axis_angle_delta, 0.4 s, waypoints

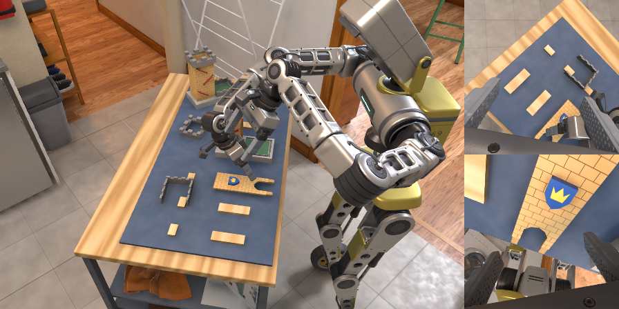R 457 6 91, -45 9 -89, 32 -91 -25, 96. L 495 166 354, 49 11 -86, 33 -94 7, 95. Base. Camera 553 884 1001, -4 -72 -69, -100 7 0

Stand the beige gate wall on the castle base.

right position: 0.3 0.2 -0.4; rotation: -0.40 0.03 -0.91 25.4
left position: 0.0 0.0 0.0
base: 0.0 0.0 0.0
